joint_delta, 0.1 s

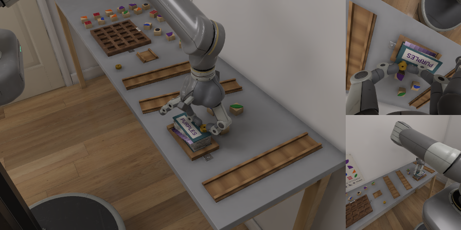R joints -20 71 -62 98 52 71 153, 586 -216 73, 0 0 -100, -48 88 0, 16, tips 0 -23 159, 30 126 155, 0 17 161, -30 126 156. Torso joints 885. Camera 297 -844 723, 23 72 -66, 93 -36 -7

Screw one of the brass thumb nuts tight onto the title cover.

R491514484500511518586485t500515491i500500500m500477486r500500500
